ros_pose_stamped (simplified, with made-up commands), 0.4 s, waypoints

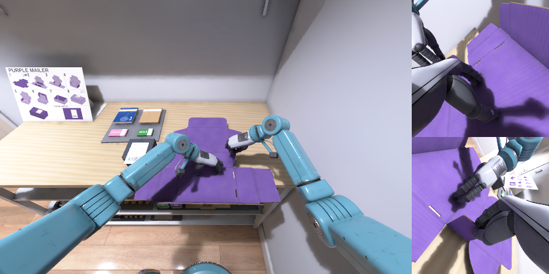R 557 -125 875, 29 -1 -96, 5 100 1, 0, tips 16 40 123, 22 51 125, 5 52 125. L 484 -9 817, 0 -1 -100, -15 99 -1, 71, tips 16 -4 124, 21 -89 126, 4 -90 125. Base. Head 0 46. Camera 136 0 1398, 70 0 -72, 0 -100 0
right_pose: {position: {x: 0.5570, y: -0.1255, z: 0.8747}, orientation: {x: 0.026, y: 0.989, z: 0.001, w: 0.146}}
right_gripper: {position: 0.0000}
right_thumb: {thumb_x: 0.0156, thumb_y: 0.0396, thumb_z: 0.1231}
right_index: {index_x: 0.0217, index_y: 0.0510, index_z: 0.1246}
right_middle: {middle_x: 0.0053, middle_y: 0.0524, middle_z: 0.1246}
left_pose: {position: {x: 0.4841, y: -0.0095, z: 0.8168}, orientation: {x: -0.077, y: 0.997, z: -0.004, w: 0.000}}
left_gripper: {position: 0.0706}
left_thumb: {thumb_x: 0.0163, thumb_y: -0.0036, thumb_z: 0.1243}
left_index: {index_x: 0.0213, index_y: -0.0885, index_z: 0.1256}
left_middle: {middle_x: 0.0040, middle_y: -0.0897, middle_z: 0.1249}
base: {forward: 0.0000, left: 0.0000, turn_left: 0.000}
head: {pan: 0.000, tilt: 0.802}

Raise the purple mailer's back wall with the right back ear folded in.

right_pose: {position: {x: 0.5370, y: -0.1255, z: 0.8847}, orientation: {x: 0.024, y: 0.958, z: 0.004, w: 0.286}}
right_thumb: {thumb_x: 0.0192, thumb_y: 0.0690, thumb_z: 0.1077}
right_index: {index_x: 0.0189, index_y: 0.0312, index_z: 0.1138}
right_middle: {middle_x: 0.0049, middle_y: 0.0420, middle_z: 0.1193}
left_pose: {position: {x: 0.4819, y: -0.0051, z: 0.8042}, orientation: {x: -0.084, y: 0.996, z: 0.001, w: -0.004}}
left_gripper: {position: 0.0557}
left_thumb: {thumb_x: 0.0154, thumb_y: -0.0091, thumb_z: 0.1242}
left_index: {index_x: 0.0213, index_y: -0.0857, index_z: 0.1256}
left_middle: {middle_x: 0.0040, middle_y: -0.0878, middle_z: 0.1248}
head: {pan: 0.005, tilt: 0.805}
